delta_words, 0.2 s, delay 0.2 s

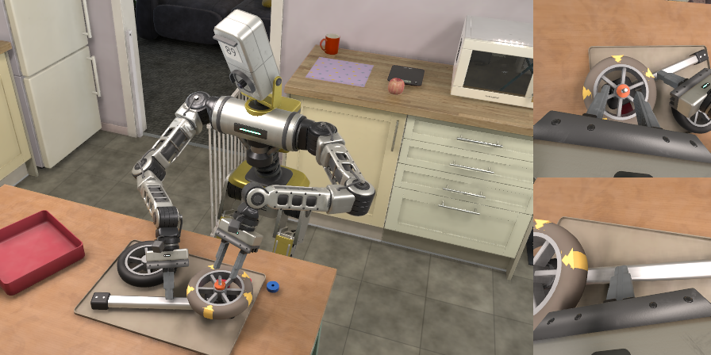R -224 1072 992, 8 76 -64, -99 0 -13, 0. L -72 972 993, -34 84 -42, -81 -4 58, 44. Base. Camera 1118, 2 56 83, 100 -4 0

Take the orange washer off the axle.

R left 1 down 13 away 1 tipaway 1 L left 17 up 4 near 9 tipnear 4 cw 7 tipleft 1 B500500500
